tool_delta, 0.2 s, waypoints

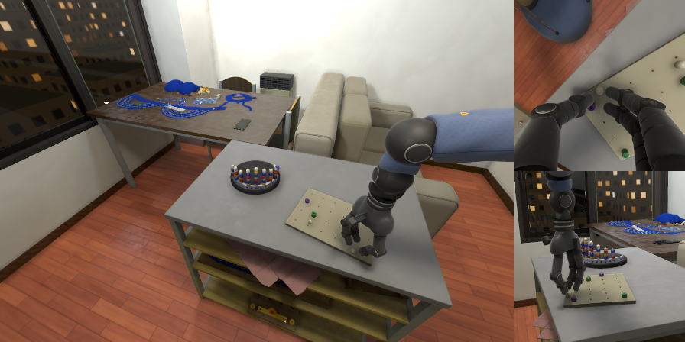R 302 570 374, 0 100 1, -37 -1 93, 17, tips 0 -21 176, 15 19 178, -15 18 178. Base. Camera 624, 0 61 79, 100 0 0

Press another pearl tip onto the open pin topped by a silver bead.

R500500512500500500499i500500500m500500500 B500500500
